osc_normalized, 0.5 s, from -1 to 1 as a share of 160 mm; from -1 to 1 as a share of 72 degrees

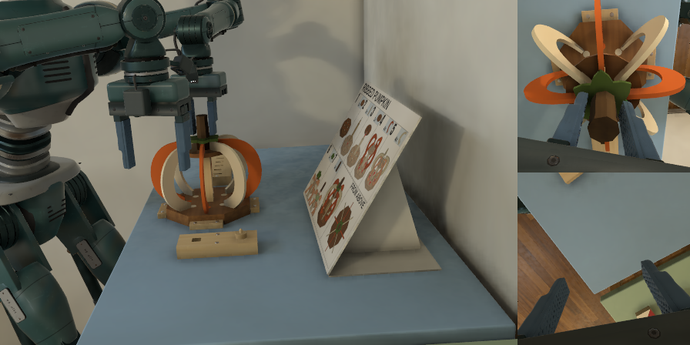R 473 -290 229, 0 0 -100, 100 4 0, 82. L 369 87 189, 0 0 -100, -100 -7 0, 36. Base. Camera 911 -1013 455, -34 89 -29, 94 34 -6

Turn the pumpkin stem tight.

[0.000, 0.000, 0.000, 0.000, 0.000, 0.000, -0.49, -0.001, 0.004, 0.000, -0.004, -0.007, 0.792, 0.34, 0.000, 0.000, 0.000]
